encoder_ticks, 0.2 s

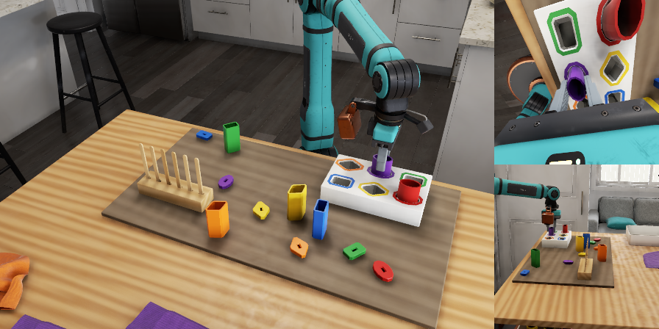R joints -50 -14 113 0 81 127, 356 347 963, 0 1 -100, 98 21 0, 29. Camera 1287 686 1652, -62 -52 -59, -62 78 -4
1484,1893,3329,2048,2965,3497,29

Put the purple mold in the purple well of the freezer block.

1487,1894,3331,2054,2964,3492,44
